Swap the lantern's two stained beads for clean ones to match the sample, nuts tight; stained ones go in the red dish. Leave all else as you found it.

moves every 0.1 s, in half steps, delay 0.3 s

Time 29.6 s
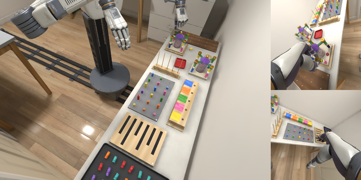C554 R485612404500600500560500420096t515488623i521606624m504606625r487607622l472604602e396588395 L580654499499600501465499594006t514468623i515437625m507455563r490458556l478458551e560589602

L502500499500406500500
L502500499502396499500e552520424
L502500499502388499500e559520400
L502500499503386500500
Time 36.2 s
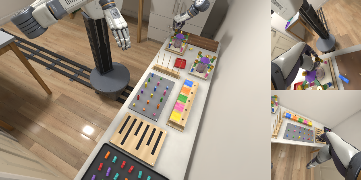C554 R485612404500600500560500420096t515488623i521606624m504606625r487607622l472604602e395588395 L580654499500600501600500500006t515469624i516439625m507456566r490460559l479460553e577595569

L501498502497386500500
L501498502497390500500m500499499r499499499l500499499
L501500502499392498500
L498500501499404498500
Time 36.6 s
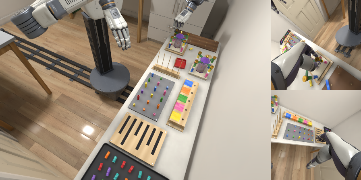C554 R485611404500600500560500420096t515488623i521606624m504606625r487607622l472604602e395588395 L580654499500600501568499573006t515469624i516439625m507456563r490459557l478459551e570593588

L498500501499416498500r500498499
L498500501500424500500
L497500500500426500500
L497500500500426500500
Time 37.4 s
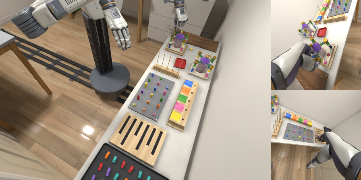C554 R485611404500600500560500420096t515488623i521606624m504606625r487607622l472604602e395588395 L580654499499600500453499588007t515469624i516439625m507455563r490457556l478458550e561589601

L500500500502396499500
L499500498502388499500e558524399
L499500498502384499500
L499498498504384499500e549518381
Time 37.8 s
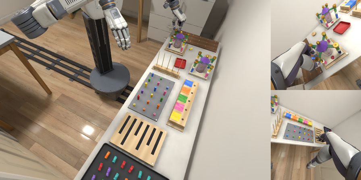C554 R485611404500600500560500420096t515488623i521606624m504606625r487607622l472604602e395588395 L580654499499600499409499541007t515469624i516439625m507455563r490457556l478458550e567593592

L500500500504384499500
L499498498504392499500e526502401
L497500500504410499500t503484495i502516495e518472420
L498498501503434500500e511462446
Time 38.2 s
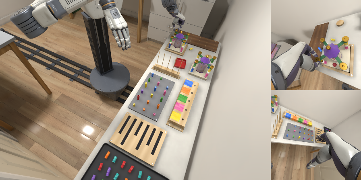C554 R485612404500600500560500420096t515488623i521606624m504606625r487607622l472604602e395588395 L581654499499600498408499460007t515469624i516439625m507455563r490457556l478458550e577597570

L500496500503466500500
hold
L500496500501498502500
L500494500
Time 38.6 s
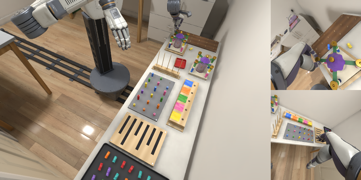C554 R485611404500600500560500420096t515488623i521606624m504606625r487607622l472604602e395588395 L580654499500600499438500422007t516468624i515438626m507455563r490457556l478458550e579592558

hold
hold
hold
L500490500e502486499
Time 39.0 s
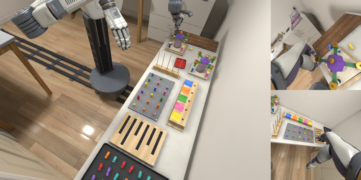C554 R485611404500600500560500420096t515488623i521606624m504606625r487607622l472604602e395588395 L580653499500600500439500421007t516469624i515438626m507455563r490457556l478458550e579592558

Re501498502 L500480500500502500500t501485495e500476500
L500468497500506500500e499470498
L502460493500516500500e498468504
L511454481500538500500e497460505
L516458472500560500500e495466516
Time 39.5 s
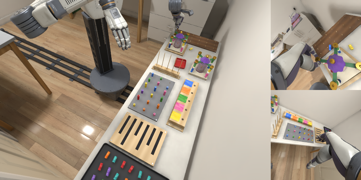C554 R485612404500600500560500420096t515488623i521606624m504606625r487607622l472604602e395588395 L580651499500600500438500422007t516469624i515439625m507455563r490457556l478458550e579588558

L523468462500580500500e494480528
L527482456500594500500e492496542
L527492453500600500500t500485495i503517494
L527498453499602498500
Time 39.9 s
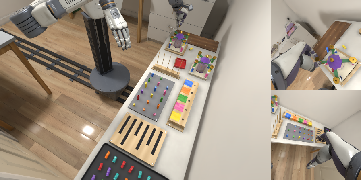C554 R485612404500600500560500420096t515488623i521606624m504606625r487607622l472604602e395588395 L583642494499600500416499446007t516469624i515439625m507455563r490457556l478458550e578581561

L529504452497602500500
L529512452497600500500
L529520452497600500500
L527524453497602500500
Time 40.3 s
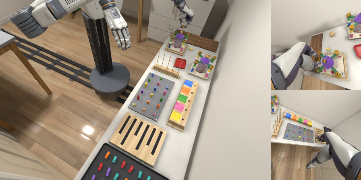C554 R485611404500600500560500420096t515488623i521606624m504606625r487607622l472604602e395588395 L589640485499600501401499514007t515469624i515439626m507455563r490457556l478458550e576584572

L527528456497592500500
L525532460497584500500e505502484
L522538463498578501500e509496470
L521544466498572501500
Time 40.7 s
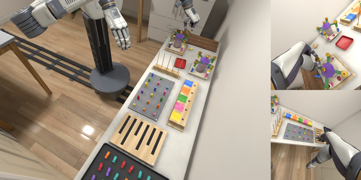C554 R485611404500600500560500420096t515488623i521606624m504606625r487607622l472604602e395588395 L594644475500600501435499576007t515469624i516439626m507455563r490457556l478458550e575587576

L521550466498568501500
L520562467497568500500
L518576468497566500500
L514584476497554500500
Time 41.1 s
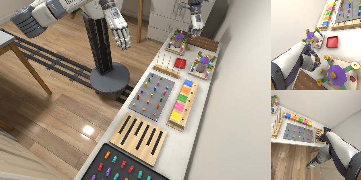C554 R485611404500600500560500420096t515488623i521606624m504606625r487607622l472604602e395588395 L599653468499600501484498599007t515469624i516439626m507455563r490457556l478458550e578587567

L509582483497538500500
L505568491499522498500
L502552496499512498500
L500536497
